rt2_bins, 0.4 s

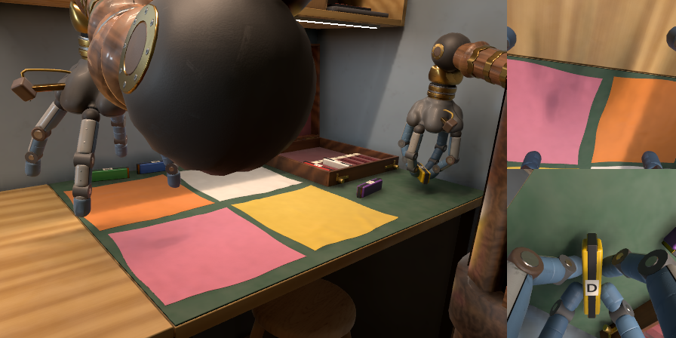R 433 -360 55, 12 -2 -99, 98 16 11, 28, tips 0 -24 178, 24 1 177, 2 24 177, -22 -2 178. L 438 385 128, 14 2 -99, 40 91 8, 195, tips 0 110 179, 110 0 179, 0 -110 179, -110 0 179. Base. Camera -223 471 324, 85 -46 -28, -47 -88 3

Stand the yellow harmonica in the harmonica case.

0 142 136 138 129 126 157 239 128 128 128 128 127 129 127 129 129 128 128 128 128 128 128 128 128 128 0 128 128 128 128 128 128 128 128 128 128 128 128 128 128 128
